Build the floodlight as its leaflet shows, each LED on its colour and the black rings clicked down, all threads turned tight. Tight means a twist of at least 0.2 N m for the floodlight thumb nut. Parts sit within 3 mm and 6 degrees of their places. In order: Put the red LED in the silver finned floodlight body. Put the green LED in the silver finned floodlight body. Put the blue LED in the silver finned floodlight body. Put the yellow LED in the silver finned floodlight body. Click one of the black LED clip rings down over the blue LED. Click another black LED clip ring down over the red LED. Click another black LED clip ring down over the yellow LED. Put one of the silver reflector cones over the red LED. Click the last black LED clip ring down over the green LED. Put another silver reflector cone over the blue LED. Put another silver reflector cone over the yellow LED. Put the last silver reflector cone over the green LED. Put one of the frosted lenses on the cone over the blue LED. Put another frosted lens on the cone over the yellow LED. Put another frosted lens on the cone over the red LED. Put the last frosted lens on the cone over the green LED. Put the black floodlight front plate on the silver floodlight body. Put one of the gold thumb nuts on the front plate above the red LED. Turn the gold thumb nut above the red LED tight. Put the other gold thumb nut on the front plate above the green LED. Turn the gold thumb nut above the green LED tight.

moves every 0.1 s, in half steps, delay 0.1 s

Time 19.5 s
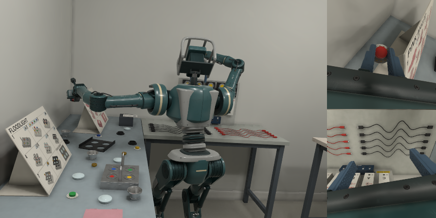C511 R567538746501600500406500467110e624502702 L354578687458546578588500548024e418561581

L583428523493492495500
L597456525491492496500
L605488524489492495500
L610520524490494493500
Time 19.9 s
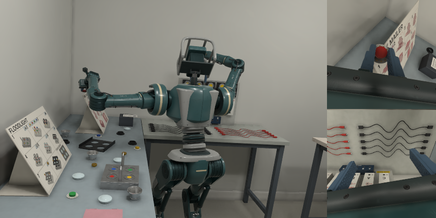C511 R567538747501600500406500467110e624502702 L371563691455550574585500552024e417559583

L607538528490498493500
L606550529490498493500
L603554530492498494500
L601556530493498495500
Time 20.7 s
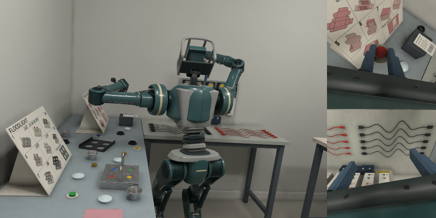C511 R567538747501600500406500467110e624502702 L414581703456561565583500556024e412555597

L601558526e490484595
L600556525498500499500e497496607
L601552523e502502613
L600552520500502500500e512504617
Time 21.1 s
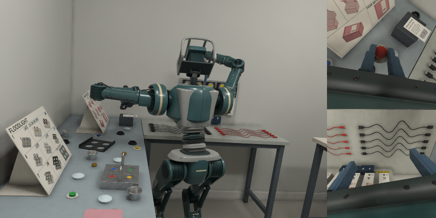C511 R567538747501600500406500467110e624502701 L435593709457563564583500556024e410553617

L590546518e519504610
L567532512502502501500e522504585
L544520506502502501500
L520510502
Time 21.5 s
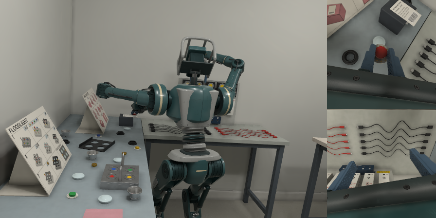C511 R567538747500600500406500467110e624501701 L454602713457563565584500555024e413554640

hold
L500500500
hold
hold
B499500506
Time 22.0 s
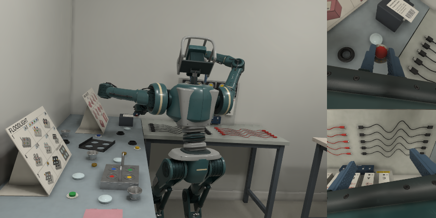C511 R567538747500600500406500467110e624501702 L456603713458562566584500554024e414554643

B498500516
B496500529
B494500541
B492501552
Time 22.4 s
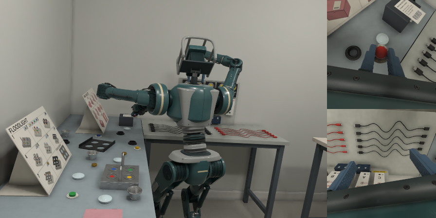C511 R561538747500600500408500462110e621501704 L452603707454562563581500559024e414554636

B491501560
B490500567
B489500574
B488500579
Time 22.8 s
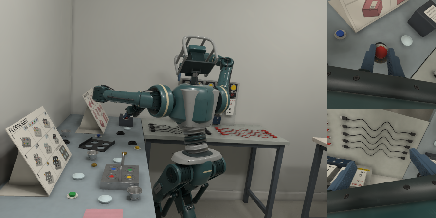C511 R540538744501600500416501446110e608501712 L440603685443562554569500572024e415554611

B487500581
B487500581
B488500580
B489500576
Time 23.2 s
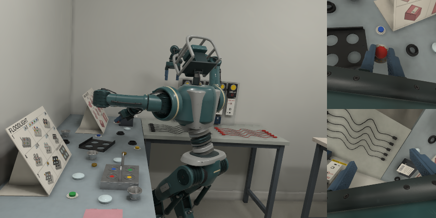C511 R514538734501600500431501428110e587501719 L430603653432562539550500587024e424554576

B490500571
B491500564
B492500556
B493500546
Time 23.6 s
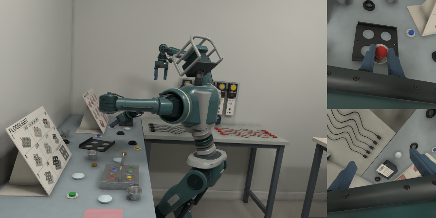C511 R494538721501600500447501415110e568501722 L428603626426562525532500595024e438554547

B494501535
B496501523
B499500511
B500500507
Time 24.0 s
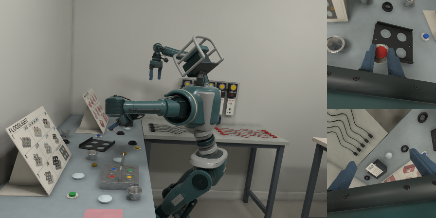C511 R486538714500600501455501411110e558501721 L429603613424562518523500597024e448554533

B501501513
B502503526
B504505539
B504506550
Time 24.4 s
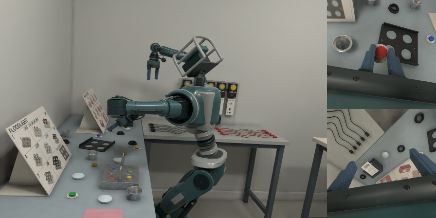C511 R480538710500600500460500408110e553501721 L429603606423562514518500598024e450554529

B505507560
B505507568
B506508574
B506509578
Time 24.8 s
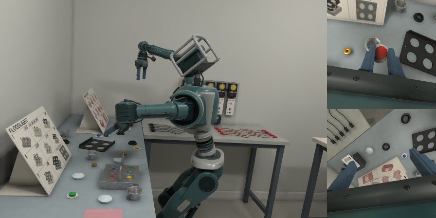C511 R460538693500600500477500403110e532501718 L428603582422562500500500600024e462554511

B506510580
B506510580
B506509579
B505508576
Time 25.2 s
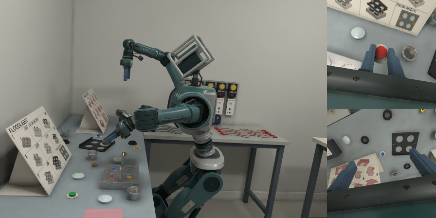C511 R439538666500600501500501400110e504501707 L434603550424562482477500597024e484554490

B505508570
B505507562
B504506553
B503505543
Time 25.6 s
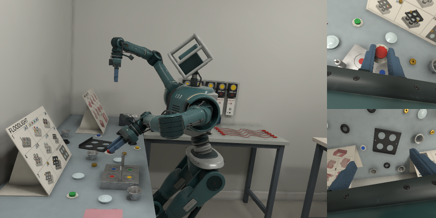C511 R427538640500600501520501402110e482501692 L445603526429562467458500591024e507554475

B503504532
B502502520
hold
hold
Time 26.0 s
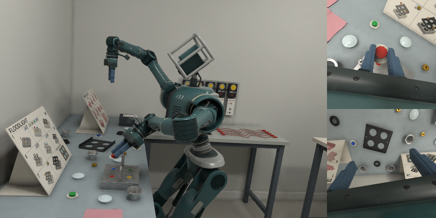C511 R424538628500600501528501404110e472501683 L451603516432562461451500587024e519554470

hold
hold
R500502500500500500460 L500502500
R497512508500506500460e493512510 L495512504
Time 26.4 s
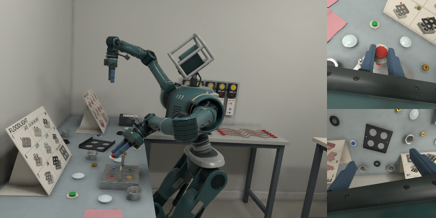C511 R424538629500600501527500404109e472501683 L451603516432562461451500587024e519554470

R491526516500514500460e486524520 L490524508
R482550529500526500460 L484530509
R477570540500536500460 L484528509
R475586551500544500462e489550548 L491518506
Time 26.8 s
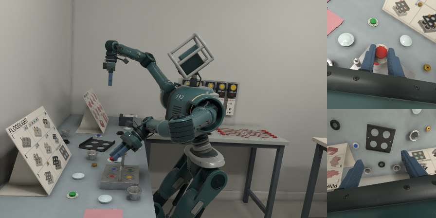C511 R422546633500600501514501401073e470505687 L449608518432562461451500587024e516556472

R472592556500546500500e488558550
R470594557498548499500e487564547
R472594556500548500500e489566544
R470594555500548500500e490568539
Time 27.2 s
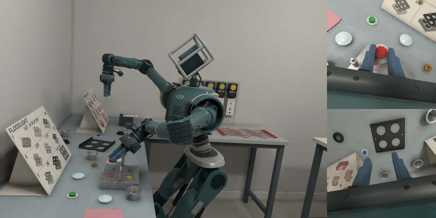C511 R416565645501600500481500402040e468516697 L448610518432562461451500587024e515558472

R470596555500548500500e492568536
R470594555500548500500e497560532
R472594556500548500500e499554526
R472594556500548500500e501552523
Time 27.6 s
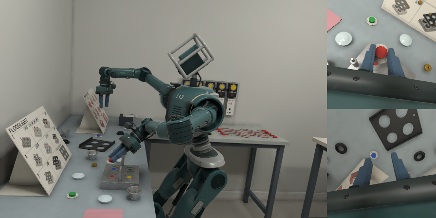C511 R410585656501600500448500414040e466530704 L448609518432562461451500587024e515558472

R469596556500548500500e500548517
R470594555499548502500e498548513
R472594556500548500500
R472588551500546500500
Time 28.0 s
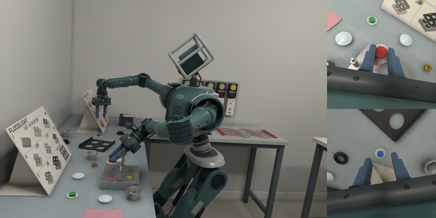C511 R404605668501600500422500438040e466540708 L448609518432562461451500587024e515558472

R473580547502542501500
R482560534501530503500
R490538522499518502500
R495516511500510500500
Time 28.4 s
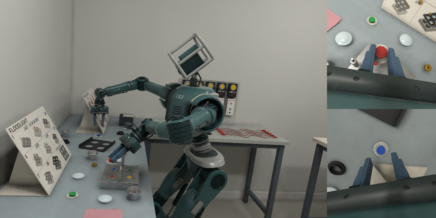C511 R399620677500600500408500460040e465546708 L448609518432562461451500587024e515558472

R498504503500504500500
hold
hold
L503514499
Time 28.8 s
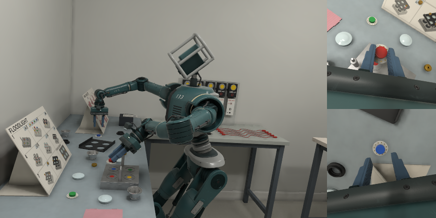C511 R399621678500600500407500463040e465547708 L448609518432562461451500587024e515558472

L506532499
L506556499
L506570499e492532509
L504562498e482508512
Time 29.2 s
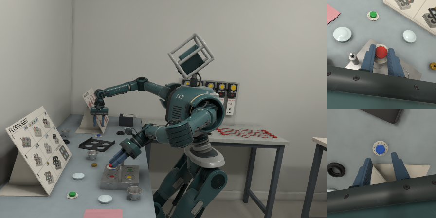C511 R399621677500600500407500463040e465547708 L449618518432562461451500587024e515561473

L501542498e475480512
L500520500e480482511
Le491492506
L500500500
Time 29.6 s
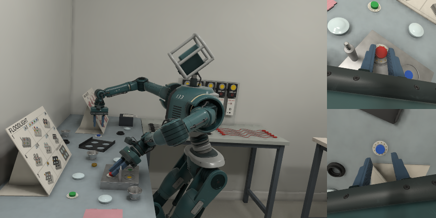C511 R399621678500600500407500463040e465547708 L450626518432562462451500587024e511560475

hold
hold
hold
L502504501e494498505
L502508501e486490510
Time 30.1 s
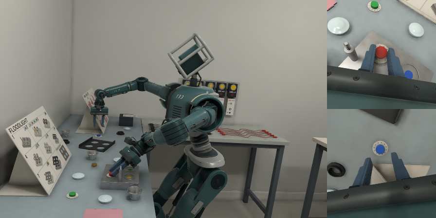C511 R399621677500600500407500463040e465547708 L450625518432562462451500587024e510560475

L501508503
hold
L502502501
hold
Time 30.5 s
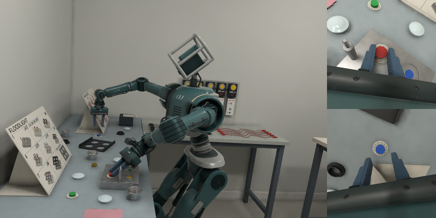C511 R399621677500600500407500463040e465547708 L450626518431562462451500587024e509559476

L500502500500500500511
hold
hold
hold
hold
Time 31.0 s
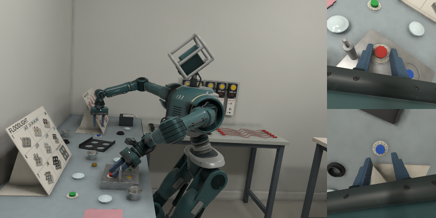C511 R399621677500600500407500463040e465547708 L450627518431562461451500587035e509559476

hold
R500500500500494500500 L500486500
R500500500500488500500 L500468500501500498505
R500500500500480500500 L496444499502500497500
R502498501500474500500 L486434495503500492500
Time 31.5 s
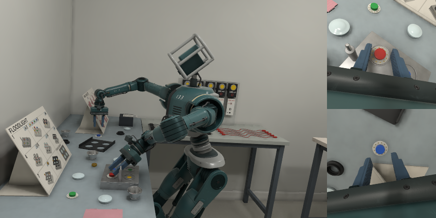C511 R399621677500600500409500458040e465547708 L450622518432563462451500587040e510557475

R502498501500476500500 L456458479511500476500e518450491
R501498498500484500500e500494500 L427492462521502459500e507454500
R498500499500492500500 L416512445528502452500e501468503
L424518438531500451500
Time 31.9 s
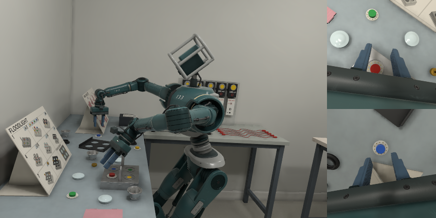C511 R399621677500600500417500445040e465547708 L439616512447579469451501587040e512548474

R502502501 L432518436530500453500
L438514438526500455500
L448512442523500460500
L456508448521500466500
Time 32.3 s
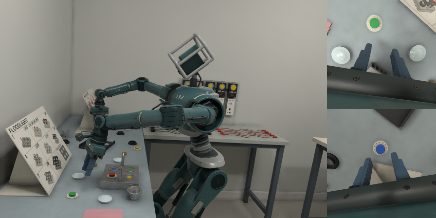C511 R399621677500600500417500444040e465547708 L425619499477596486451501587040e507547478

L461506451519500469500
L469506460514500476500
L477504470510500482500
L488500482
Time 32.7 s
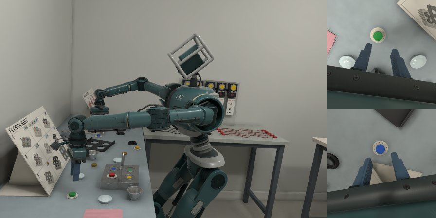C511 R399621677500600500417500444040e465547708 L418621490497600499451500587040e494552487

L496498492501500498500
L499500497
hold
hold
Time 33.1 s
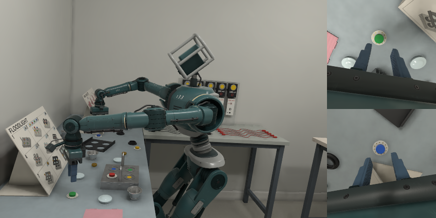C511 R399621677500600500417500444040e465547708 L417621488500600500451500587040e491554491

hold
L502516497
L503536495
L506564495
L505578493
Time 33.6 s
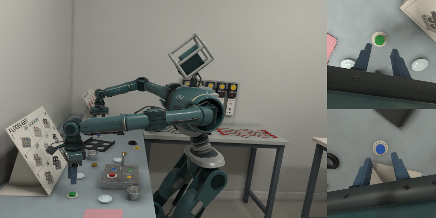C511 R399621677500600500417500444040e465547708 L417624488500600500451500587040e491555491

L503568495
L501542498
L499518502
hold
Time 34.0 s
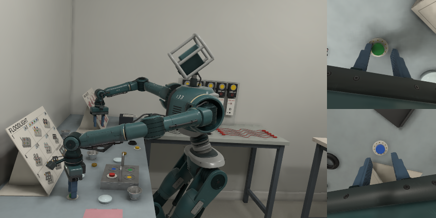C511 R399621677500600500417500444040e465547708 L418637487500600500451500587040e491562492

L500502500
hold
L500502500500500500477
hold
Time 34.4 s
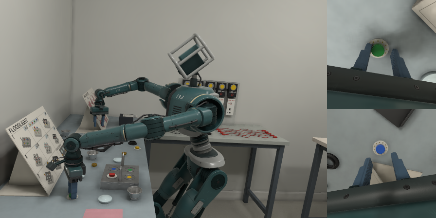C511 R399621677500600500417500444040e465547708 L418638487500600500451500587040e490563492

hold
hold
hold
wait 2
L502500501500500500490
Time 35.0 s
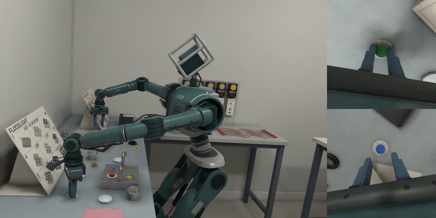C511 R399621677500600500417500444040e465547708 L418638487500600500451500587024e490563492

hold
L500500500
hold
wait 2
R501518503
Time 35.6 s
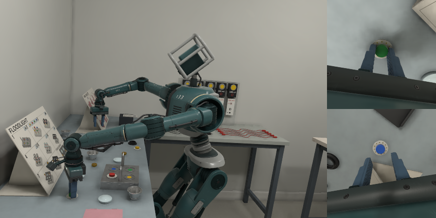C511 R399621677500600500417500444040e465547708 L418638487500600500451500587024e491563492

R501538503
R501564506
R502576504
R501566503
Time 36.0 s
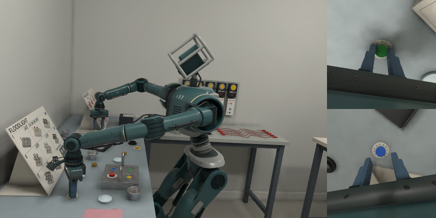C511 R399628678500600500417500444040e464549707 L418638487500600500451500587024e490563492

R500542500
R500520500
R500506500
hold
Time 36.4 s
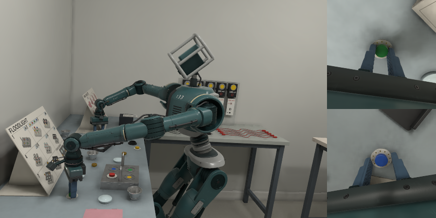C511 R400638678500600500417500444040e462552706 L418638487500600500451500587024e490563492

hold
R500500500500500500477
hold
hold
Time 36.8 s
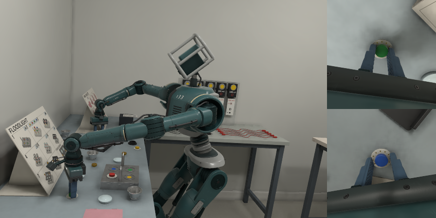C511 R400638678500600500417500444030e462552706 L418638487500600500451500587024e490563492

hold
hold
hold
R500500500500500500490
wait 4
R500488500 L500488500
R501472496 L504474501
R510460471 L525458510
